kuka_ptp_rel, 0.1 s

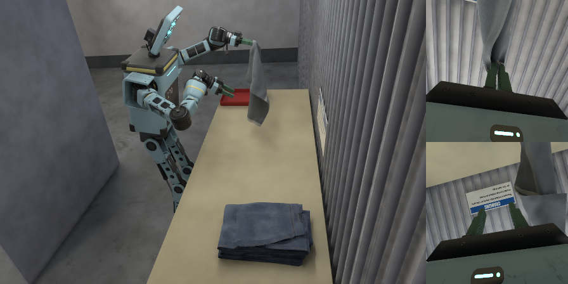R joints 84 38 -66 129 34 -93 74, 488 -125 391, 84 11 -53, -9 99 6, 50. L joints 112 21 -72 95 36 -84 65, 595 62 613, 97 -4 -26, 5 100 2, 5. Torso joints 516. Base. Camera 782 -1735 1127, -22 81 -54, 97 20 -10

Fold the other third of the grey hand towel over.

R: PTP_REL {A1 -0.40, A2 -2.64, A3 -2.11, A4 -0.22, A5 -5.49, A6 -0.63, A7 1.51}
L: PTP_REL {A1 -0.18, A2 0.04, A3 -0.07, A4 0.05, A5 -0.02, A6 0.05, A7 0.06}
L: GRIP(7.1)
